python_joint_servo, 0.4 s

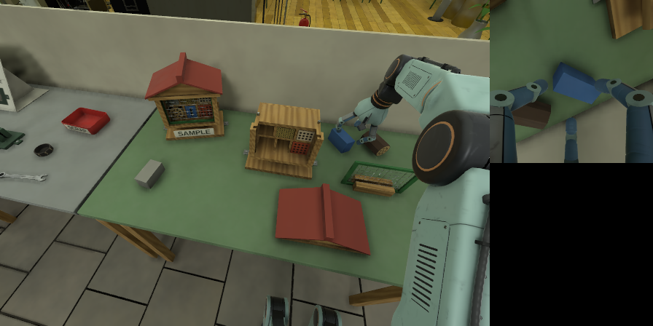R joints 8 41 54 10 64 -44, 665 -57 94, 18 11 -98, 82 54 21, 75, tips 0 -45 146, 40 23 147, -39 22 147. Torso joints 157. Base. Camera 55 224 600, 61 12 -79, 19 -98 0
arm.servo_j([0.136, 0.718, 0.946, 0.176, 1.118, -0.774])
arm.gripper.move(0.075)
arm.move_thumb(0.000, -0.045, 0.146)
arm.move_index(0.040, 0.023, 0.147)
arm.move_middle(-0.039, 0.022, 0.147)
torso.move(0.157)
base.move(0.000, 0.000, 0.000)

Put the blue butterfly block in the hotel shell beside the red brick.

arm.servo_j([0.132, 0.731, 0.974, 0.179, 1.077, -0.777])
arm.gripper.move(0.055)
arm.move_thumb(0.000, -0.033, 0.146)
arm.move_index(0.029, 0.017, 0.147)
arm.move_middle(-0.028, 0.016, 0.147)
